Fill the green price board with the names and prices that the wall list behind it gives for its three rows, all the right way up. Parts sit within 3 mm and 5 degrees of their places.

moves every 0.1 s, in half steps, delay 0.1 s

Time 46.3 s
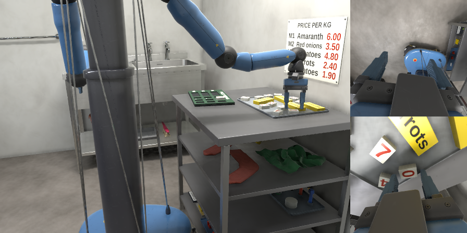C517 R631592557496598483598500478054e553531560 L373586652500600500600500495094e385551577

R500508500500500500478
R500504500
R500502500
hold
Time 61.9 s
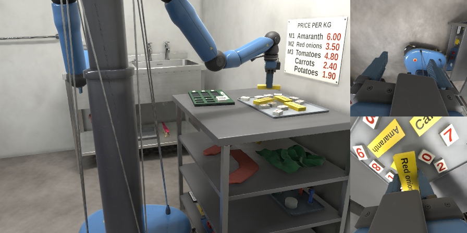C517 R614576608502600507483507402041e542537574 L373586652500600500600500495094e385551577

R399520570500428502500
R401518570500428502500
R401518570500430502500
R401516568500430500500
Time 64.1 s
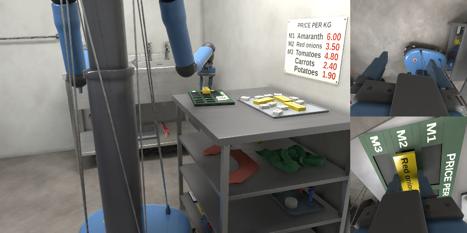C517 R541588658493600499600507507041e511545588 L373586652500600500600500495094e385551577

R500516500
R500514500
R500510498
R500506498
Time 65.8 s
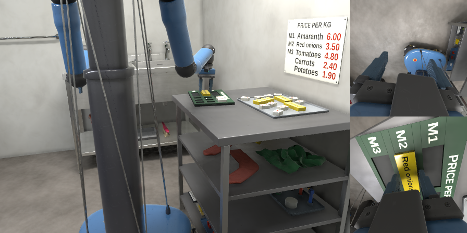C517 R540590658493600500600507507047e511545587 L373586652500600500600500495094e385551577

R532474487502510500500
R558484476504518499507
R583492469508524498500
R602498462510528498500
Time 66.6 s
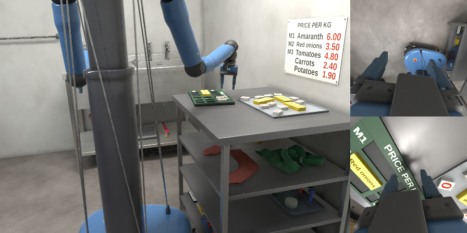C517 R574585646498599511596505474054e521544583 L373586652500600500600500495094e385551577

R610498459507532494500
R611498458508532492500
R611498456508532492500
R611498456506532492500
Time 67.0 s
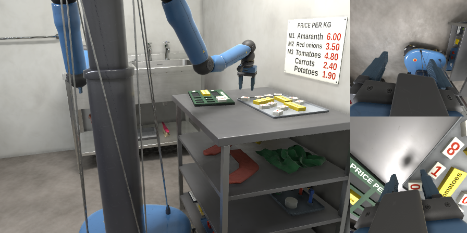C517 R599585637505598517587504451054e531541581 L373586652500600500600500495094e385551577

R611498458506532490500
R610498459506532490500
R610498459506532490500
R611498458506532490500
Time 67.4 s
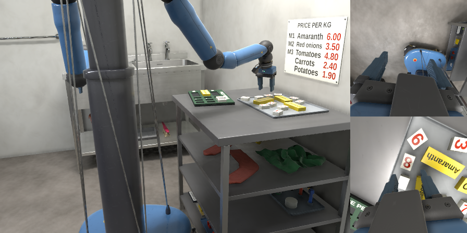C517 R624584627515597520573502431054e542535579 L373586652500600500600500495094e385551577

R611500458504532491500
R604502462504530491500
R589508467502526491500
R566510475501520494500
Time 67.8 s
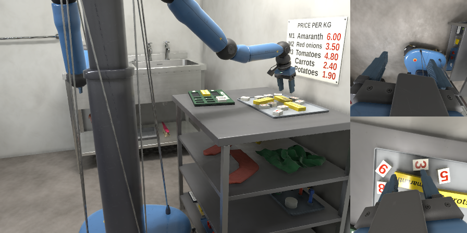C517 R648585618526595518555501416054e557524579 L373586652500600500600500495094e385551577

R538506485501512496500
R514504497
R502502502
R500498502500500498500
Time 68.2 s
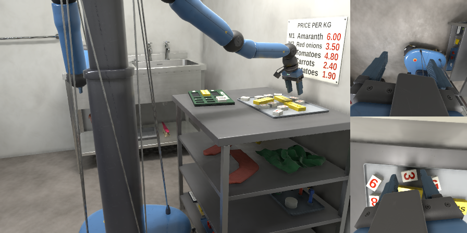C517 R655587616529594517548500412054e564516579 L373586652500600500600500495094e385551577

R500498500
hold
hold
R500510500
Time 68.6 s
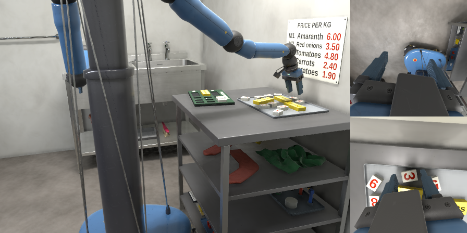C517 R655587616530594516548500412054e564516579 L373586652500600500600500495094e385551577

R498520500
R500524500
R500526500
R500520500
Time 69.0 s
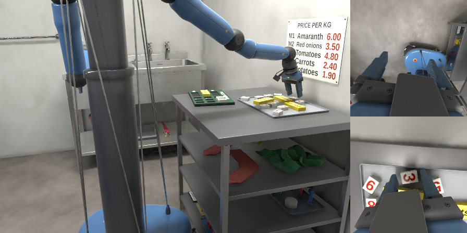C517 R655590616530594516548500412054e565515579 L373586652500600500600500495094e385551577

R500512500500500500478
R500504500
R498504500
hold
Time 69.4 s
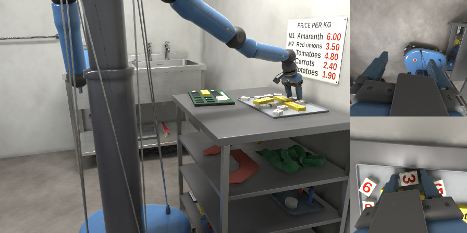C517 R655594616530594516548500412054e567512580 L373586652500600500600500495094e385551577

hold
hold
hold
hold
R500490500
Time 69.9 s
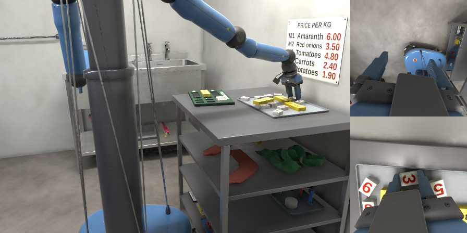C517 R655594616530594516548500412041e567512580 L373586652500600500600500495094e385551577

R500478500
R500466498
R494460499500498500500
R474466504500492500500
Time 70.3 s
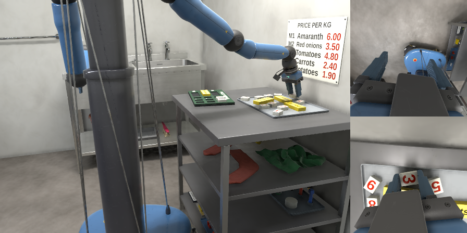C517 R655589616530594516548500412041e564515579 L373586652500600500600500495094e385551577

R451474511500486500500
R420486518500478500500
R394496522500470500500
R380500523500464500500
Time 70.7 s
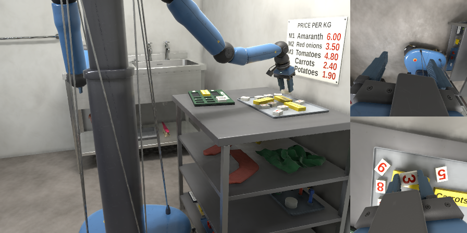C517 R641584619528594520559500419041e553528577 L373586652500600500600500495094e385551577

R377500526500464502500
R376502524500464502500
R376502524500464502500
R377502526500462502500 L500500500
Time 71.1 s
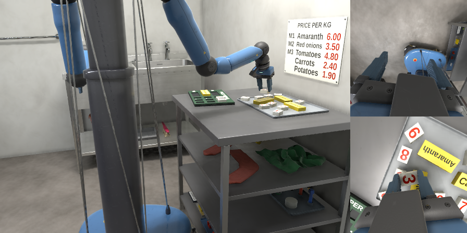C517 R614584623521594527579500438041e534542573 L373586652500600500600500495094e385551577

R377502526500462500500
R374502525500464500500
R374502525500464502500
R377502526500462502500
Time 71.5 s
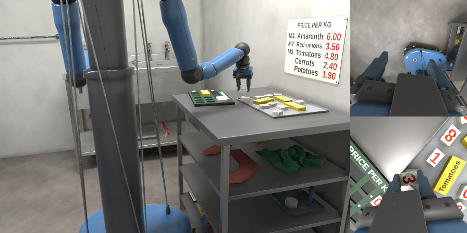C517 R587584629514594532593499462041e517549568 L373586652500600500600500495094e385551577

R376502524500462502500
R376502524500464502500
R378504524500464500500
R390508523500468500500
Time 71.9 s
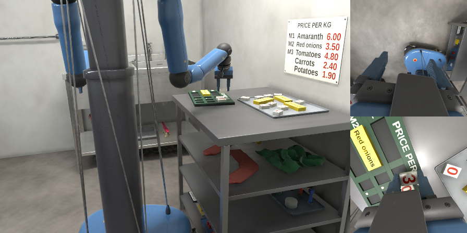C517 R560584634504594534599500489041e504552561 L373586652500600500600500495094e385551577

R410510518500474502500
R441508511500482502500
R471508507500490502500
R488504503
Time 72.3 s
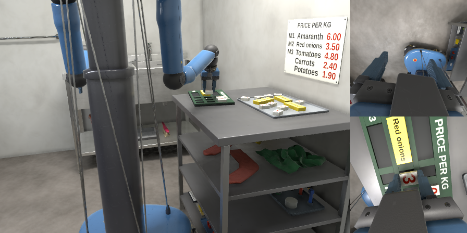C517 R543585637498594534600500506041e497552556 L372586652500600500600500495094e385551577

hold
R500500500
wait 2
R500506500
R500514500502500500500
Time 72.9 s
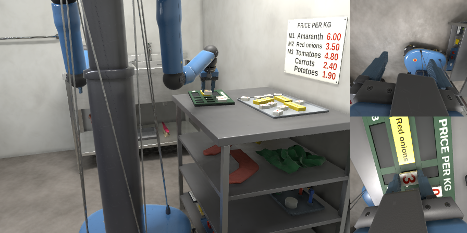C517 R542586637497594534600500507041e497552556 L373586652500600500600500495094e385551577

R500518500
R500516500
R500516498
R500514498
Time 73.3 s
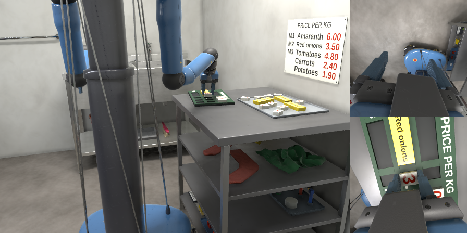C517 R542589637498594535600500507041e496553555 L373586652500600500600500495094e385551577

R500510500
R500508500
hold
hold
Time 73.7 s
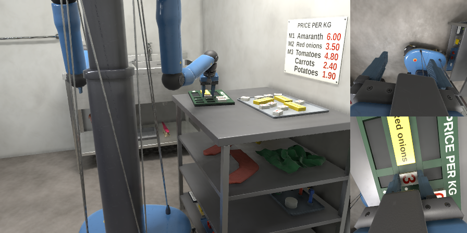C517 R542592637498594535600500507041e496553554 L373586652500600500600500495094e385551577

R500502500500500500510
R500502500500500500506
hold
hold
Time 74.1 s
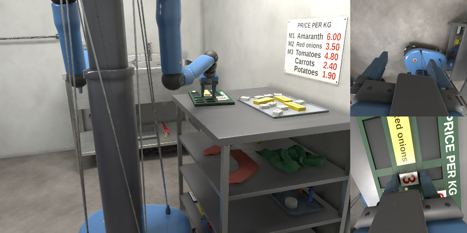C517 R542592637498594535600500507050e496553554 L373586652500600500600500495094e385551577

R500494500
R500486498
R502478500
R502470500
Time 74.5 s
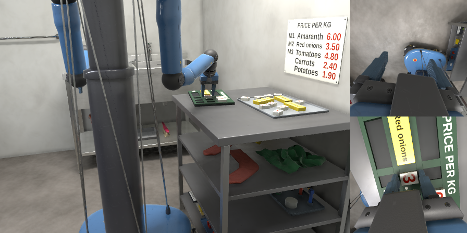C517 R542590637498594535600500507047e496553554 L373586652500600500600500495094e385551577

R514468497498498500500
R535474492496498499500
R564484485493498497507
R592496479491498498500
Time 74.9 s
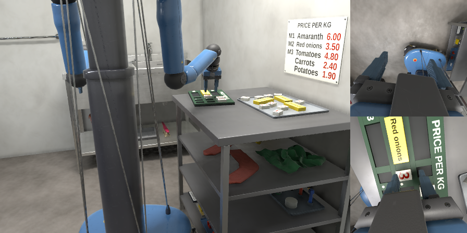C517 R547584636498594533600499508047e498552557 L373586652500600500600500495094e385551577

R611500475489496498500
R619500471487496497500
R619500471487496495500
R619502473487496495500
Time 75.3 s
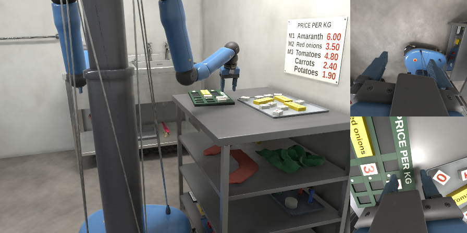C517 R572584630499597525599498511054e511550567 L373586652500600500600500495094e385551577

R621500472487496495500
R621500472487496495500
R621500472487496495500
R621500472488496492500
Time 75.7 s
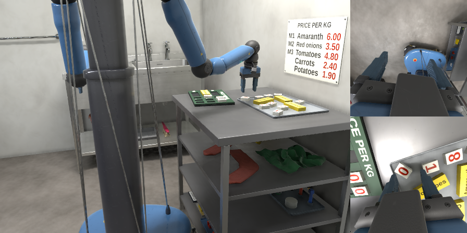C517 R599585624501599515599497514054e529544574 L373586652500600500600500495094e385551577

R621502472488496492500
R619504473488498494500
R611506475488498494500
R594508479490498494500
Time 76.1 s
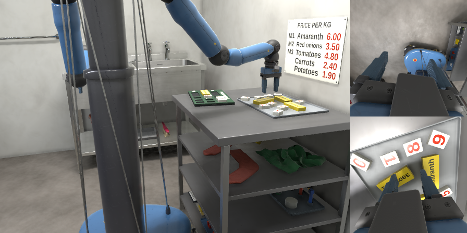C517 R625585618504600506598495517054e549531580 L373586652500600500600500495094e385551577

R573510486492498494500
R543508492495498495500
R520504498
R506502501
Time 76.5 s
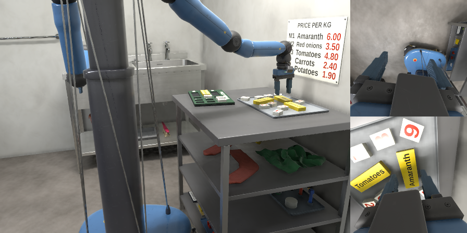C517 R639587615506600501598493519054e562516583 L373586652500600500600500495094e385551577

hold
hold
hold
R500510500
R500520500
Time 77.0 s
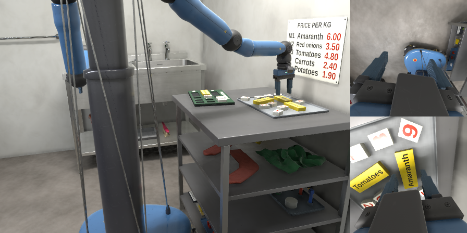C517 R639588615507600501598493519054e563515583 L373586652500600500600500495094e385551577

R500526500
R500526500
R500520500
R500512500500500500479
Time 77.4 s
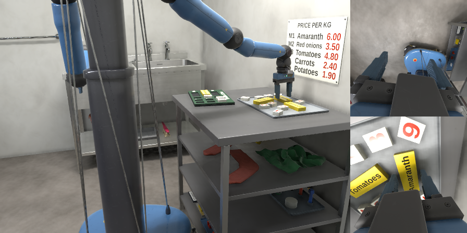C517 R639593615507600501598493519054e565512584 L373586652500600500600500495094e385551577

R500506498
R500502500
hold
R500500500
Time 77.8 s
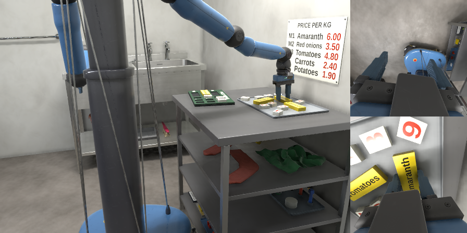C517 R639595615507600501598493519041e566511584 L373586652500600500600500495094e385551577

hold
hold
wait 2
R500490500
R500478500
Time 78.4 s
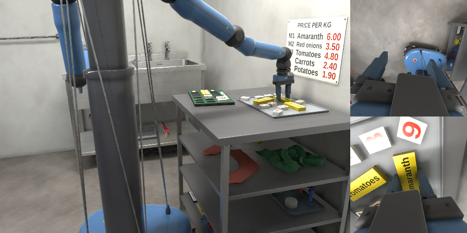C517 R639595615507600501598493519041e566511584 L373586652500600500600500495094e385551577

R500468500
R494462501500504500500
R481464508500518500500
R467474516500536500500
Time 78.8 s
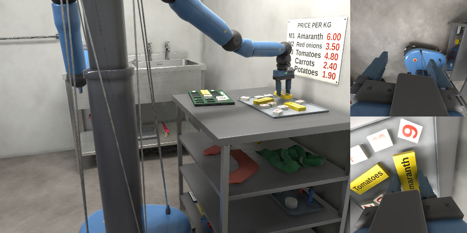C517 R639588616507600501598493516041e563515583 L373586652500600500600500495094e385551577

R447486528500558500500
R431496538500578502500
R421500543500588502500
R418500543500590500500
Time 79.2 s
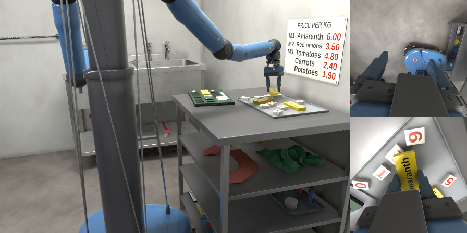C517 R626585622507600498594493467041e553525584 L373586652500600500600500495094e385551577

R418500543500592500500
R420500543500592502500
R420500543500592502500
R420500543500592502500
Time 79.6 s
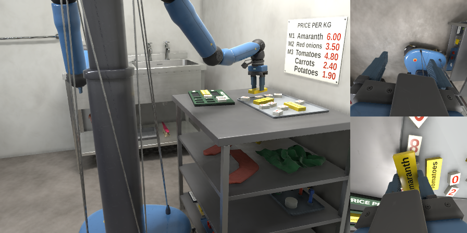C517 R610585631505600494558493419041e542532587 L373586652500600500600500495094e385551577

R418500543500592502500
R418500543500592500500
R420500543500592500500
R420498543500592500500
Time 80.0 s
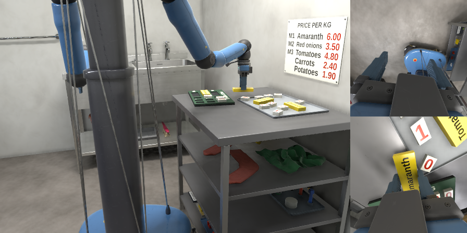C517 R589585641499600493483493402041e534536590 L373586652500600500600500495094e385551577

R419498541500594500500
R420500543502594500500
R420502543502592502500
R419502541500590502500
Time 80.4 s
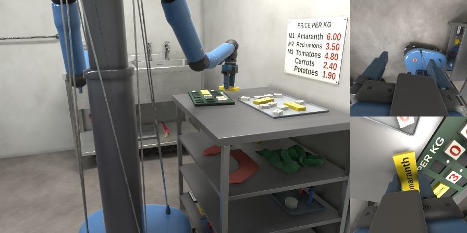C517 R571585651495600495423493436041e526539591 L373586652500600500600500495094e385551577

R430504536500580500500
R441508530500566500500
R462506521500544500500
R482504510500524500500
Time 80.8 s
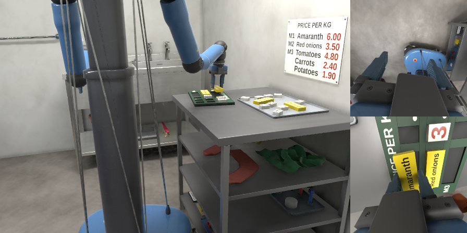C517 R556586658493600499401493486041e519541592 L373586652500600500600500495094e385551577

hold
hold
hold
hold
R498506500
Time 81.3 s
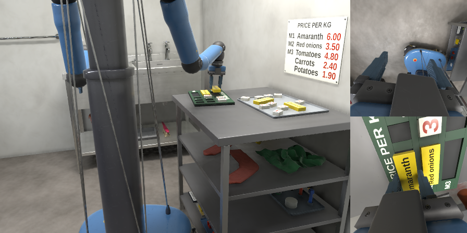C517 R555587659493600499400493493041e518541592 L373586652500600500600500495094e385551577

R498514500
R498516500
R500516500
R500516500
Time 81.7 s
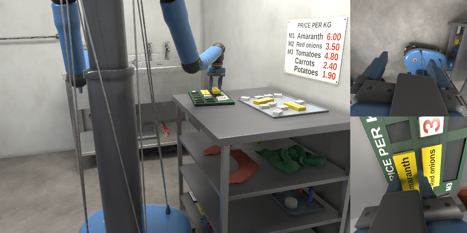C517 R555589659493600499400493493041e518541592 L373586652500600500600500495094e385551577

R500514498500502500500
R500510500
R500508500
hold
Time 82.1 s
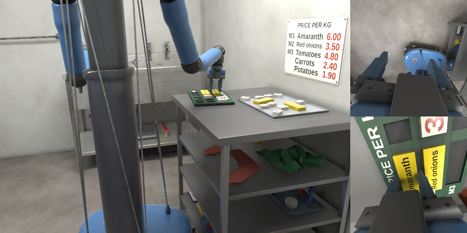C517 R555593659493600499400493494041e518541591 L373586652500600500600500495094e385551577

hold
R500500500
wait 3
R500500500500500500510
R500500500500500500506
hold
hold
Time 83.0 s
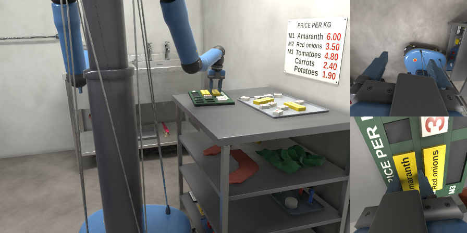C517 R555593659493600499400493494046e518541592 L373586652500600500600500495094e385551577

R500496500
R500490498
R500482498
R502472500
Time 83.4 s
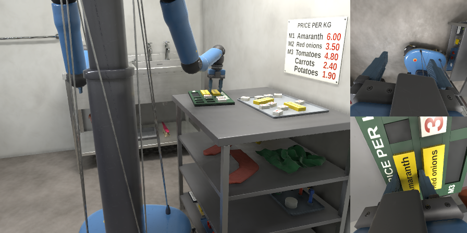C517 R555592659493600499400493494047e518541592 L373586652500600500600500495094e385551577

R511468493500498498500
R529474481498494498500
R550482466495490497505
R577490450492486494500
